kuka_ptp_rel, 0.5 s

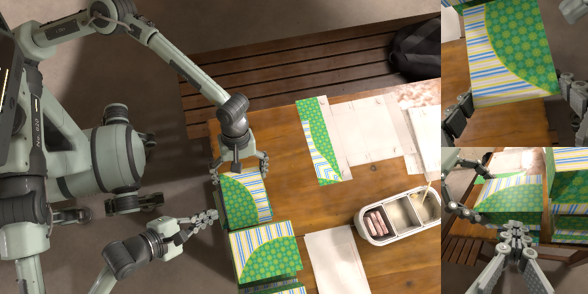R joints -10 78 35 135 -103 66 -129, 512 -310 158, 78 24 -58, 2 -93 -35, 0. L joints 119 -8 -120 56 -27 58 -44, 608 -229 121, 1 -50 -86, -100 -3 0, 111. Torso joints 203. Camera 534 -348 969, 4 25 -97, 98 -19 0

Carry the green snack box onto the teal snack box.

R: PTP_REL {A1 7.08, A2 -0.60, A3 11.78, A4 -0.81, A5 12.80, A6 14.24, A7 -1.95}
R: GRIP(55.0)
L: PTP_REL {A1 0.24, A2 0.26, A3 0.19, A4 -0.13, A5 0.02, A6 0.49, A7 -0.08}
L: GRIP(116.0)
